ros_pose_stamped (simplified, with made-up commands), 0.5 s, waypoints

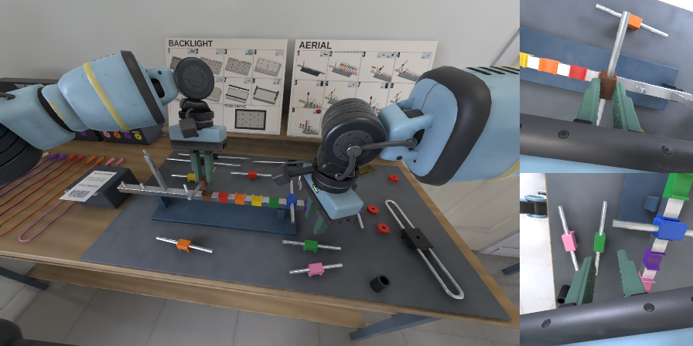R 427 -87 110, 0 0 -100, 94 34 0, 29. L 505 175 142, -29 0 -96, 0 100 0, 17. Base. Camera 210 8 431, 74 8 -67, 10 -99 0
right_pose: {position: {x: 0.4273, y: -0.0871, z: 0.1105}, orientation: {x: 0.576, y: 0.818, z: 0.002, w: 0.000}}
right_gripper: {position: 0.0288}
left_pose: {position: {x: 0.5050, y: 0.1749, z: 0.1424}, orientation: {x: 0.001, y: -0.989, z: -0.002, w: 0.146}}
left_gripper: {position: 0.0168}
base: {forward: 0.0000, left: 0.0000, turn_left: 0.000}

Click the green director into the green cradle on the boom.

right_pose: {position: {x: 0.4161, y: -0.0933, z: 0.0713}, orientation: {x: 0.716, y: 0.698, z: 0.002, w: 0.000}}
left_pose: {position: {x: 0.5105, y: 0.1768, z: 0.1263}, orientation: {x: -0.013, y: -0.989, z: 0.001, w: 0.146}}
left_gripper: {position: 0.0000}
base: {forward: -0.0001, left: -0.0002, turn_left: 0.000}
